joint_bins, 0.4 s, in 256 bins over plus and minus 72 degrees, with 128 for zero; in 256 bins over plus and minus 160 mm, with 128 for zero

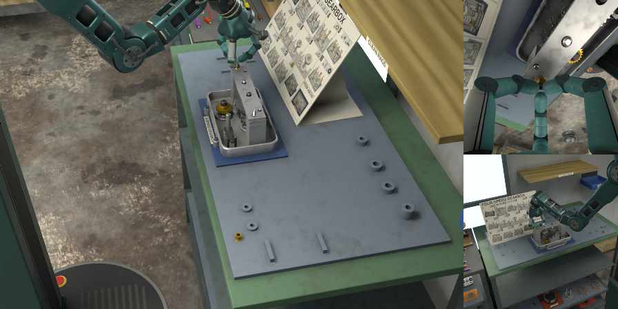R joints -29 26 87 -16 -76 -158, 530 219 1012, 0 -1 -100, -100 -10 0, 7, tips 0 -12 136, 10 6 136, -10 6 136. Torso joints 829. Base. Camera 258 -1169 1941, 13 73 -66, 98 -19 -1

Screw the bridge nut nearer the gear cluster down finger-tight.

126 128 123 122 130 137 13 128 128 128 128 128 128 128 128 128 128 128 128 128
